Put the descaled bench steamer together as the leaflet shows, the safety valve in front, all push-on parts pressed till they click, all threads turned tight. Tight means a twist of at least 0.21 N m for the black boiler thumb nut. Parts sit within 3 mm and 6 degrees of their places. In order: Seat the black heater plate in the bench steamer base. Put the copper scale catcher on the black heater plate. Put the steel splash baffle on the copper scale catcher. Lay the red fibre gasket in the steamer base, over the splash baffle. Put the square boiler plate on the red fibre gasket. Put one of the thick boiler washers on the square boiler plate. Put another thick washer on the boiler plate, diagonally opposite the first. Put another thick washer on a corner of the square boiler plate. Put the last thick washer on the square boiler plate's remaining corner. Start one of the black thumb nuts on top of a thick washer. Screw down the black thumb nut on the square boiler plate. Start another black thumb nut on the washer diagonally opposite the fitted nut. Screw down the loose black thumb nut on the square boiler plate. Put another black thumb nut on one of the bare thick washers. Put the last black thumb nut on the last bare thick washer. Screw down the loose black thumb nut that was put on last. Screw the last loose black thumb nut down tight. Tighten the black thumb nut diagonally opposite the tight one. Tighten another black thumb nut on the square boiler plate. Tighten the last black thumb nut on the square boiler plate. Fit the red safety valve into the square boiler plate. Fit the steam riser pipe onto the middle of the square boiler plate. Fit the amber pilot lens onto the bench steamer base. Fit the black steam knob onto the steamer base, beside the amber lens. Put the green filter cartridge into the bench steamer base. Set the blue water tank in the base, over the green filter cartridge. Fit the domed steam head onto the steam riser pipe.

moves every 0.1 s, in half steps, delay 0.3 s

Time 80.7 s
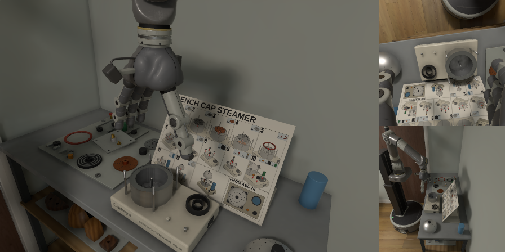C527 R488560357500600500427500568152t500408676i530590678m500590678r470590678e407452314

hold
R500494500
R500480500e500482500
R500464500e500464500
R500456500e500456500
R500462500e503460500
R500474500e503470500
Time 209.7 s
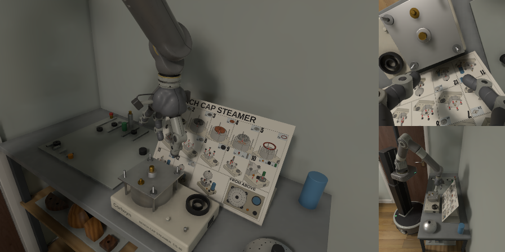C527 R489588401499600501442498582070t500452674i530624657m500546677r470624657e444455341

R432492597503456503500
R432494597502456501500
R433498598500456503500
R433500598502456504500
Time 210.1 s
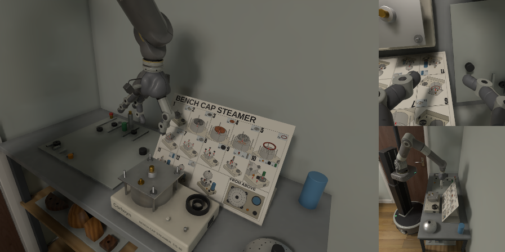C527 R474585422497600502419496558070t500452674i530624657m500546677r470624657e444457350

R433504598502456504500
R433508596503456503500
R432512597502456501500
R433516598500456503500
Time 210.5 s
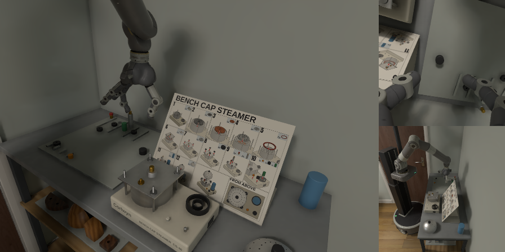C527 R459584444494600501404494527070t500452674i530624657m500546677r470624657e445464364

R435520597502458504500
R434526594503458503500
R436530592502458501500
R436538592502458501500e472578584
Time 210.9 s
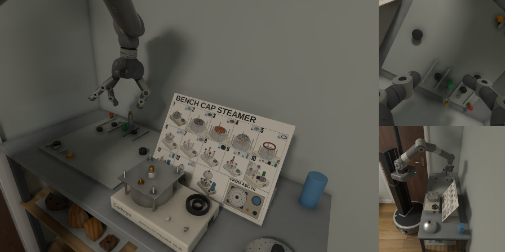C527 R445587466491600499401491494070t500452674i530624657m500546677r470624657e445475381

R438546589502460501500
R445554582502464501500
R451560572502468501500
R459566560500474500500
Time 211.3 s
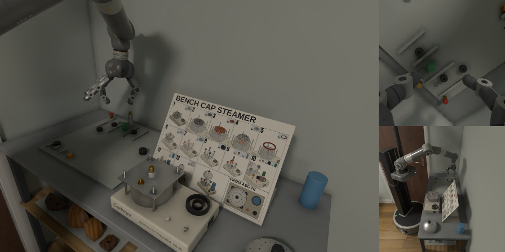C527 R432593484490599496407490466070t500452674i530624657m500546677r470624657e440487395

R472568545500482500500
R481564528503488500500
R491554516503492500500
R499542507
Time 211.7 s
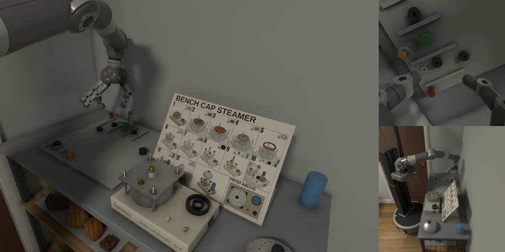C527 R420608501490599492419487442070t500452674i530624657m500546677r470624657e427511414

R500530503
hold
hold
hold
